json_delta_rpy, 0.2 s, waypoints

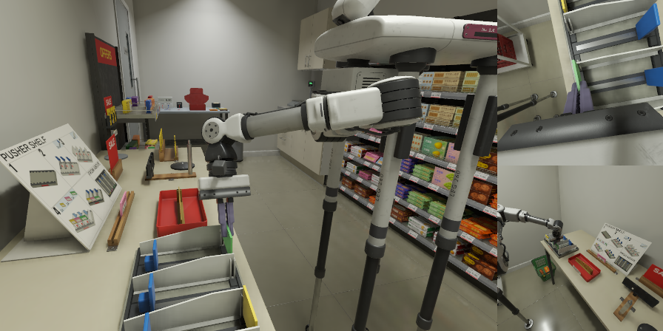R 602 291 83, -4 43 -90, 100 9 0, 3. Base. Camera 655 819 404, -17 -94 -30, -98 17 3

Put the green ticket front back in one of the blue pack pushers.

{"arm": {"position": {"x": 0.0, "y": 0.0, "z": -19.7}, "grip": 0.00}, "base": {"forward": 0.1, "left": 0.1, "turn_left": 0.0}}
